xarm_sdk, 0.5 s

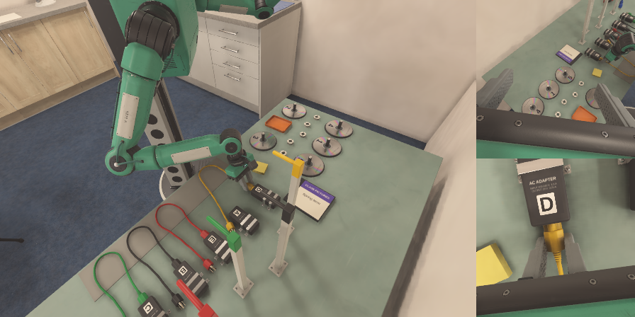R 336 -448 17, 24 -19 -95, -63 -77 0, 23. L 623 -17 538, 3 -83 -56, -98 8 -18, 110. Camera 350 -961 741, -6 67 -74, 100 1 -7
right.set_servo_cartesian([335.6, -448.3, 17.4, -179.8, -17.8, -39.4])
right.set_gripper_position(179)
left.set_servo_cartesian([622.8, -17.4, 538.3, -162.0, -53.9, -109.5])
left.set_gripper_position(850)

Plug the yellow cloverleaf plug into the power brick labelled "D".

right.set_servo_cartesian([348.0, -457.8, 18.7, -179.8, -18.8, -39.7])
right.set_gripper_position(0)
left.set_servo_cartesian([624.0, -17.1, 537.7, -162.0, -54.0, -109.5])
